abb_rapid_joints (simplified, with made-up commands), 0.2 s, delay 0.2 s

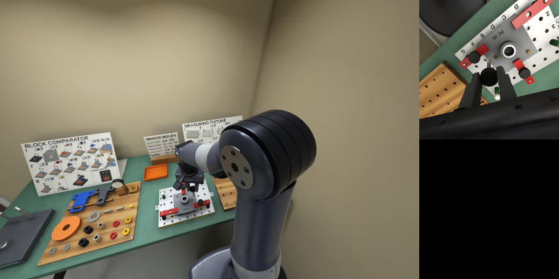R joints -19 18 105 -1 58 -139, 391 113 149, 0 -2 -100, 35 94 -2, 26. Torso joints 545. Base. Camera 24 132 706, 76 -20 -61, -25 -97 0
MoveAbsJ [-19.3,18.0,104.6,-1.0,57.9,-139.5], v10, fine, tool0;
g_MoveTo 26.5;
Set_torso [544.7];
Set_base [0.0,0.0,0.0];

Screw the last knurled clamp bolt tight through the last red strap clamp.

MoveAbsJ [-32.5,21.3,100.7,-0.8,58.5,-157.7], v300, fine, tool0;
g_MoveTo 0.5;
Set_base [0.2,0.0,0.0];
